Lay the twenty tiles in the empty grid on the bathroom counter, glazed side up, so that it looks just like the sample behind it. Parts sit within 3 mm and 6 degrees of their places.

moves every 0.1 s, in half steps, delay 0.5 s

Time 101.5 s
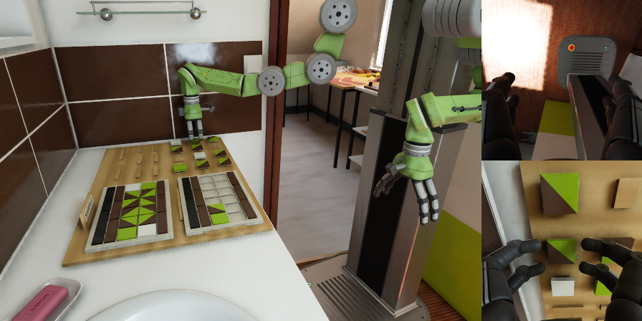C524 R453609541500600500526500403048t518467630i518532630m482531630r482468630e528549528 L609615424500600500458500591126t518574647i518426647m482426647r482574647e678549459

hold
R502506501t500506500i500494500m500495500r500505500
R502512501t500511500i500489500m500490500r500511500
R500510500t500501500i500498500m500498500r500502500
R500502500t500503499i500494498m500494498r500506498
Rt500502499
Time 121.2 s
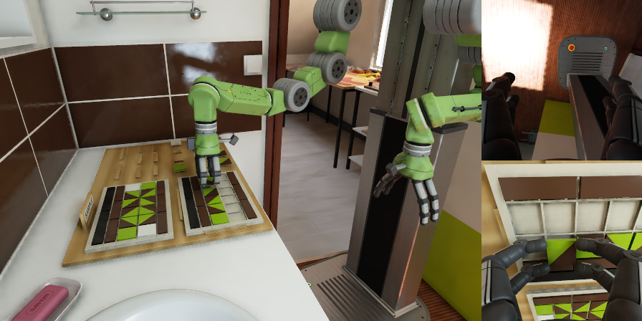C524 R475607446497600494526495404034t518475630i518524630m482525630r482475630e540555493 L609615424500600500458500591126t518574647i518426647m482426647r482574647e678548459

R500502500511500494500
R501500498510500496500
hold
hold
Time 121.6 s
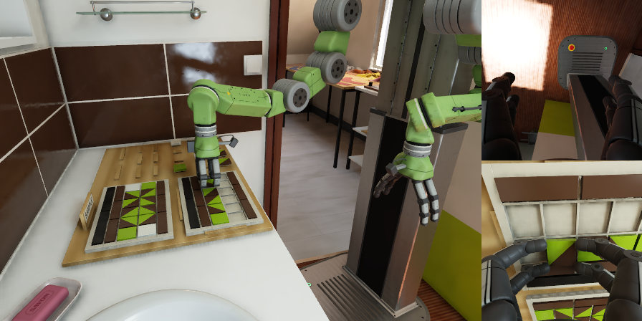C524 R475610446498600493525494403034t518475630i518524630m482525630r482475630e540555493 L609615424500600500458500591126t518574647i518426647m482426647r482574647e678548459

hold
Rt500502499i500495499m500496499r500505499
Rt500501500i500498500m500499500r500502500
Rt500499500i500501500m500501500r500499500
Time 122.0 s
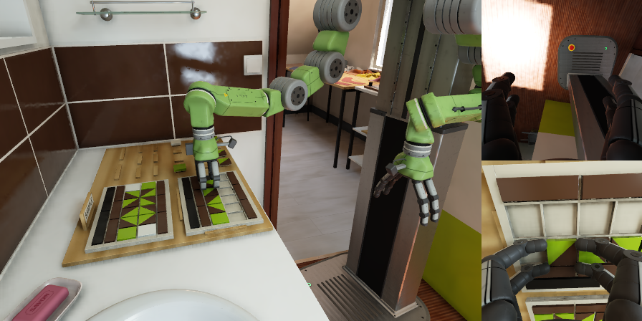C524 R475610446501600499525499403034t518475630i518524630m482525630r482475630e538553491 L609615424500600500458500591126t518574647i518426647m482426647r482574647e678548459

Rt500498500i500502500m500502500r500498500
Rt500497500i500503500m500503500r500497500
Rt500494500i500507500m500506501r500494500
R502490501r500494500
R499480504
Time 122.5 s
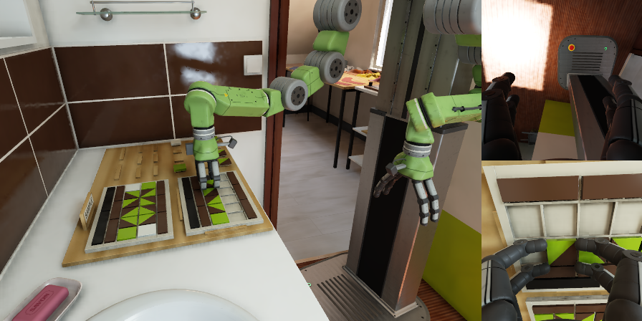C524 R475610446501600499525499403034t518475630i518524630m482525630r482475630e538553491 L609615424500600500458500591126t518574647i518426647m482426647r482574647e678548459

R491470522m500502500
R481468546
R468472575e488482530 Le500502500
R455480596
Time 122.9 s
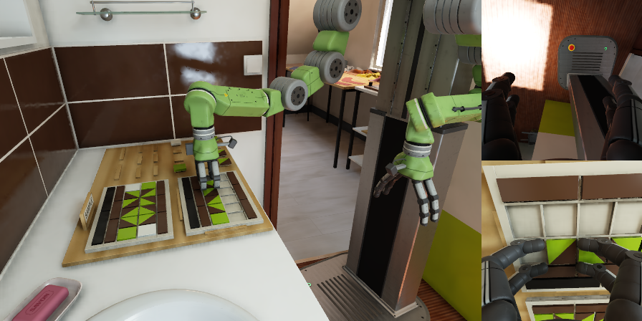C524 R475609446501600499525499403045t518469630i518530630m482530631r482470630e538553491 L609615424500600500458500591126t518574647i518426647m482426647r482574647e678548459

R451490607
R451496607
R451498607
R451498607502500501500
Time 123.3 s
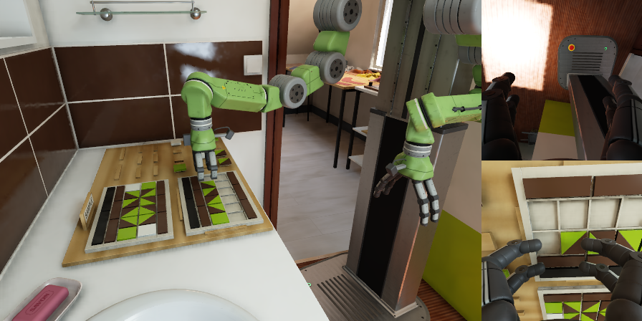C524 R471603455500600499525499403048t518468630i518532630m482532631r482468630e537551495 L609615424500600500458500591126t518574647i518426647m482426647r482574647e678548459

R451498605
R451498605
R453500606
R453498606
